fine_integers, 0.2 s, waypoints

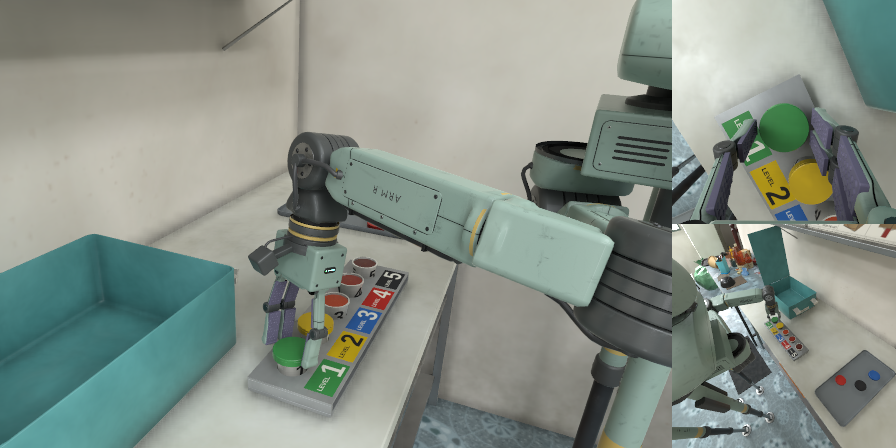R 514 286 62, 6 17 -98, 94 -34 0, 59. Base. Camera 220 751 459, 43 -82 -38, -88 -48 5
51429,28602,6239,-24823,-17372,-2137,5878,0,0,0

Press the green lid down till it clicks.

51440,28752,7036,-25093,-17561,-1542,5875,-24,3,0
